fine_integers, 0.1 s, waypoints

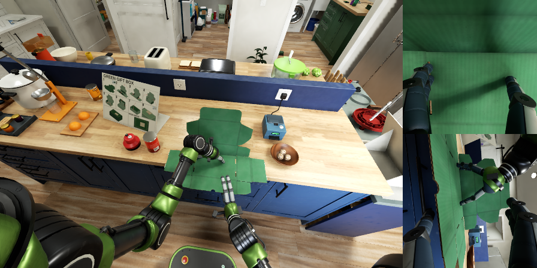R 426 -51 961, 95 32 -2, 2 1 100, 126, tips 0 -75 145, 12 74 147, -12 74 147. L 583 31 928, 29 1 -96, -6 -100 -3, 126, tips 0 76 145, 12 -74 147, -12 -75 147. Base. Head 8 50. Camera 105 11 1711, 64 9 -77, 14 -99 0
42572,-5130,96104,10507,14663,14307,12610,0,-7539,14528,1152,7368,14672,-1151,7368,14672,58349,3068,92810,-30879,1063,-4607,12610,0,7556,14538,1151,-7406,14655,-1152,-7451,14656,0,0,0,1396,8727

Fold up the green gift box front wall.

42696,-5030,96766,10599,14687,14252,12610,0,-7551,14529,1151,7360,14675,-1152,7360,14675,58245,3099,91994,-30612,1110,-4773,12610,0,7371,14545,1151,-7410,14652,-1151,-7311,14701,-9,17,-2,1298,8699
